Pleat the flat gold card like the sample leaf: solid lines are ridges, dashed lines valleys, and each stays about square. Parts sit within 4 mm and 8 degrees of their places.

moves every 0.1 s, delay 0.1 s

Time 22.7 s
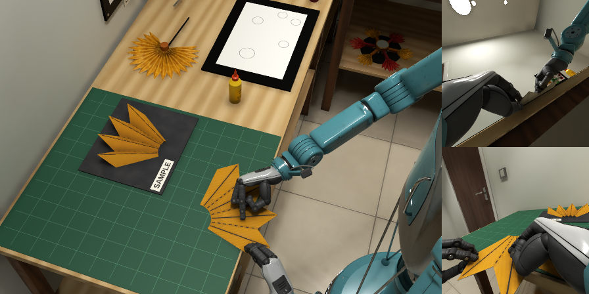C553 R511798421471556423404478520000t521544580i517546624m506543574e609758488 L517799398445532577525594479000t514459624i522448625m505447624e571752319

L500491503505498491500e500495492
L501488506501496491500i499509496
L502487509498495491500
Ri499503501 L504487512496493491500
L505488515496492493500
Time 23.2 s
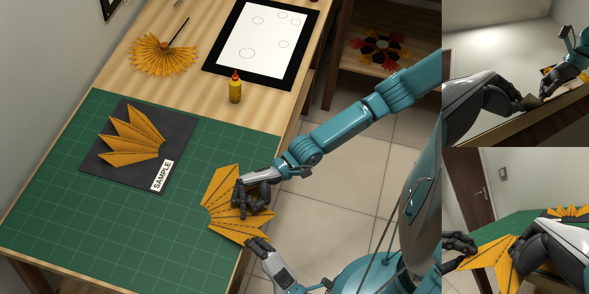C553 R511798421471557423404478520000t521544580i518546624m506543574e609758488 L517794401444539573541590483000t514459624i523449624m505446624e573750313

Ri499503501 L506491517497490494500
Ri499503501 L506495519497489496500
R501504499i499504501 L506499519497489499500
R501503499 L506502518497489501500
R501500500i499504501 L505504516497490502500
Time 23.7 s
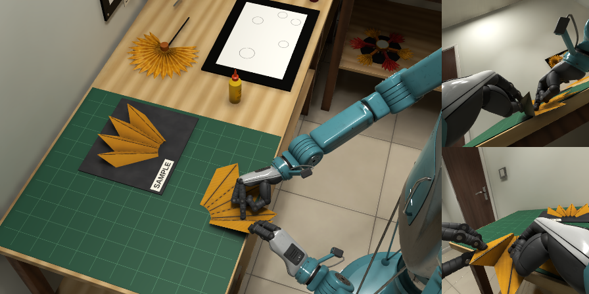C553 R512798421471557423404478520000t521544580i517547624m506543574e609758488 L520791409433545560548587488000t514459624i524448625m505447624e581756318

R501498501 L504506513496492503500
R501497503i499505502 L503505509497495503500
R501497505i500503501 L502505506497497502500
R501498507i500499500 L501504504497498502500
R501499508i500498499 L501504503497498502500e499502505
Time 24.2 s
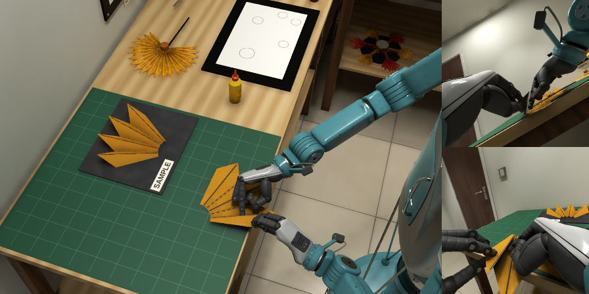C553 R512797423471557423404479520000t521544580i517550625m506543574e610758490 L521793413426544551544589487000t514459624i524448625m505447624e585760324

R501500508 L501504503495498502500
R501500508 L501504504493499502500
R501500507i500502501 L501504504490499503500
R501500506i500502501 L501504505487499503500
R500500504 L501504505486499503500
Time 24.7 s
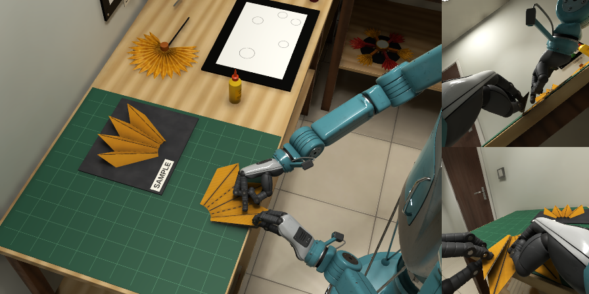C553 R513797427471557423404479520000t521544580i518547624m506543574e610757493 L522794415422547542540589476000t514459624i524448625m505446624e586761326

L501505504486500503500
L501505504486500503500
L501506503488500502500
L500505501492500501500
L500504500
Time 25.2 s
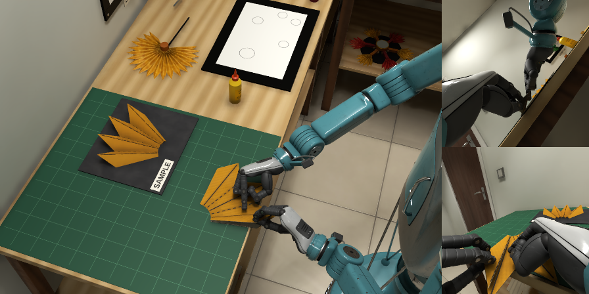C553 R513797427471557423404479520000t521544580i518548624m506543574e610757494 L522795416419550532535584458000t514458623i524448625m505445625e587762327

hold
hold
hold
hold
hold
hold
hold
hold
hold
hold
hold
hold
hold
Lt504478490i497510495
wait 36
Lm500513494
hold
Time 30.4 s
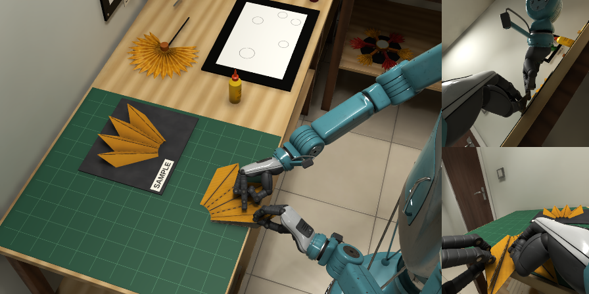C553 R513797427471557423404479520000t521544580i518548624m506543574e610757494 L522796416419550531535583457000t514458623i523447624m506445625e587762327

hold
hold
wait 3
Lt503479491i498510496m498514493
hold
hold
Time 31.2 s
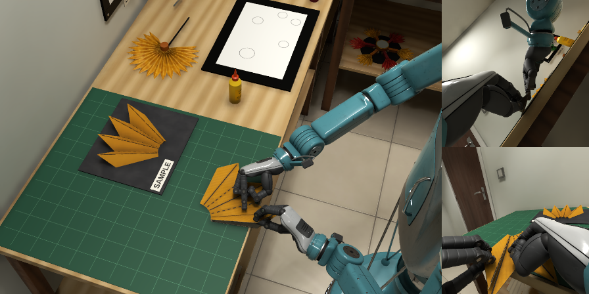C553 R513797427471557423404479520000t521544580i518548624m506543574e610757494 L522796416419550532535583457000t515458623i523447625m509446624e587762327

hold
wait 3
Lt504478490m496515492
hold
hold
Lm502512494
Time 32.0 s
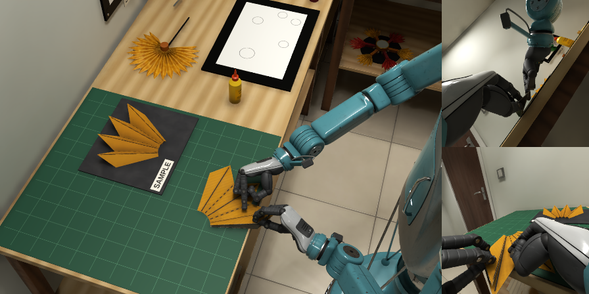C553 R513797427471557423404479520000t521544580i518548624m506543574e610757494 L522796417419550532535583457000t513458623i522447625m502446624e587762327

hold
hold
hold
L499500498506500497500
R500500498 L499498496512501494500t505479490m500513493
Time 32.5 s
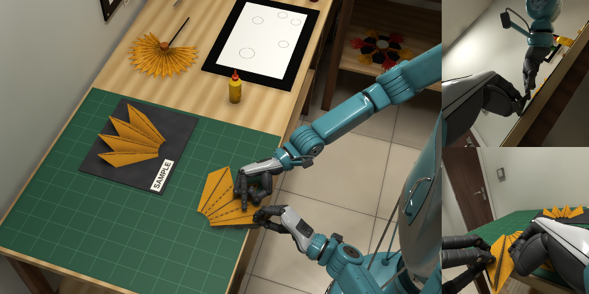C553 R513797427471557423404479520000t521544580i518548624m506543574e610757494 L522796416420550533536584459000t514457623i523447625m505445625e587761327

R499500494 L498495493514502493500
R498500490 L497493491514503493500e492493488
R498502488 L496492489514504493500e490491486
R498503488 L496494488512505493500t503484494i499508497m500510496
R499505491 L495494489507506494500t501494498i500503499m500503499
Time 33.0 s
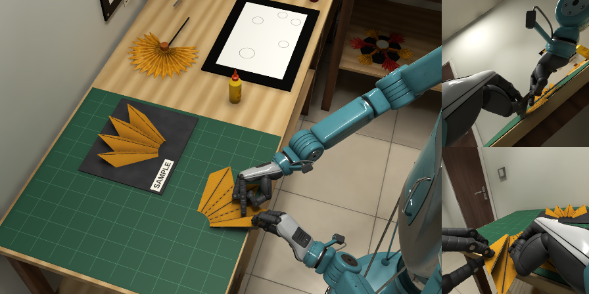C553 R512798423472557423404479520000t521544580i518548624m506543574e610758489 L521792412428549549544587478000t514458624i523447625m505446624e584758320

R499506495 L496495490503506495500t500501500i500499500m500499500
L497497491501506497500i499498500m500498500
R501504499 L498499493500505498500t500501500i500498500m500498500
R501504499i499501500 L498499496t500501500i500497500m500497500
Lt500506500i500494500m500494500
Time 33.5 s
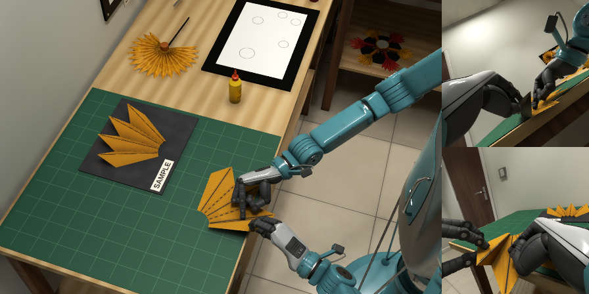C553 R512798422471557423404478520000t521544580i518547624m506543574e609758488 L520791408436552557547585476002t514461624i523444625m505443625e580753314

Ri499502501 Lt501507500i500494500m501494500
Lm501497500
Li501498500
hold
Ri499501500 Lt500501500
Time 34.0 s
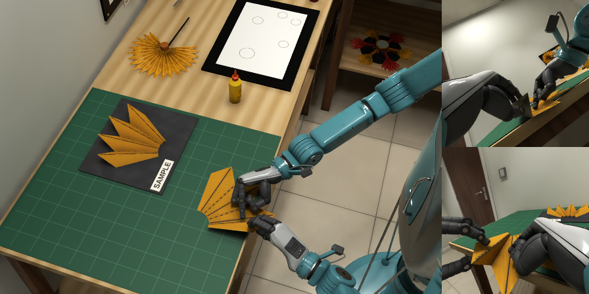C553 R512798422471557423404478520000t521544580i517547624m506543574e609758488 L520791408436552557547585476014t515467624i524438625m506438625e580753314

Ri499502501 L501501498502500500500
L504501494506500499500m500500501
Ri499503501 L509500489507501499500
Ri499502501 L515498485
L520497483501499500500
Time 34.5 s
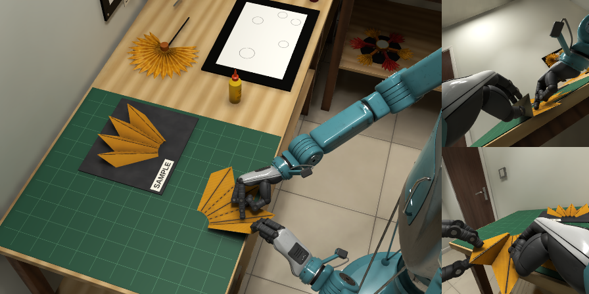C553 R512798421471557423404478520000t521544580i517547624m506543574e609758488 L523790405436548561547586481015t515468624i524438625m506438626e582752311

Ri499501500 L524496484499496500500
Ri499502501 L524497490498492502500
L521500500496487503500e522511508
L518502509495484503500
L514504515495482503500
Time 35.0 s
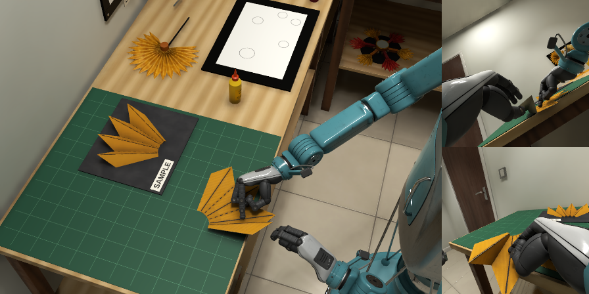C553 R512798421471557423404478520000t521544580i517547624m506543574e609758488 L534789401426548547547587485015t515468624i524438625m506438626e592755312

Ri500501500 L511506518496482503500
L509509520496483505500
L506513523497483507500
L502519527498484509500
Ri499501501 L497520526499487509500
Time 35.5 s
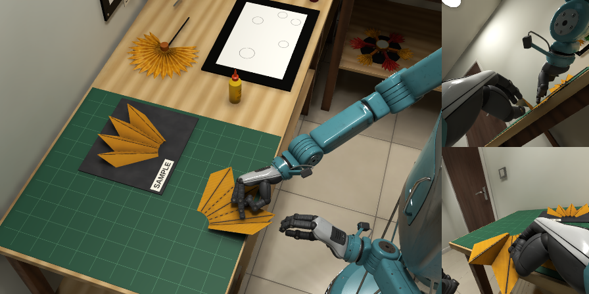C553 R512798421471557423404478520000t521544580i517548624m506543574e609758488 L538795411411541518541591494015t515468624i524438625m506438626e603766337

L491517518499493508500
Ri499500500 L489512509499497505500
L493507502
L498503500
hold
